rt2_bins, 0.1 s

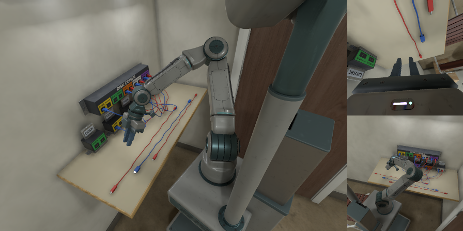R 418 196 124, 7 50 -86, -99 13 -1, 20. Base. Camera -93 442 676, 52 -58 -62, -77 -64 -4

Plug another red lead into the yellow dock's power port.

0 121 145 123 127 128 139 209 128 128 128
